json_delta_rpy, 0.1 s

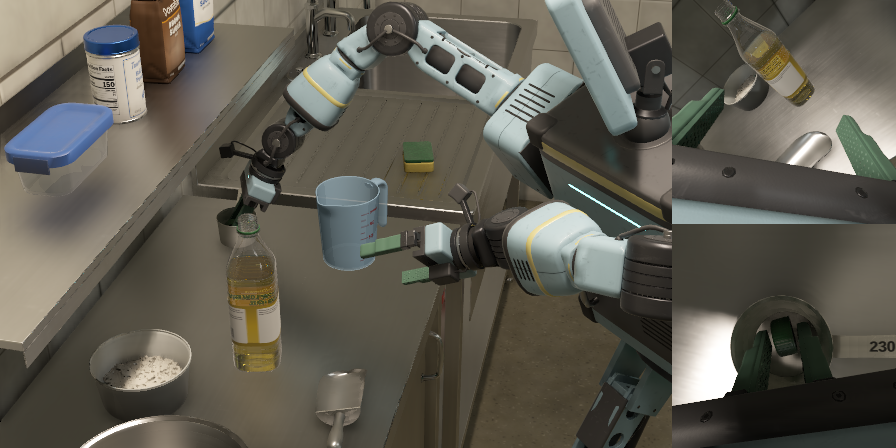R 472 -679 33, 46 -19 -86, -37 -93 1, 26. L 459 -129 224, 55 -73 -41, -70 -13 -70, 110. Camera 1235 1102 1125, -42 -76 -49, -87 50 -3

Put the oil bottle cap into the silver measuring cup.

{"right": {"position": {"x": 0.2, "y": -0.2, "z": 12.7}}}
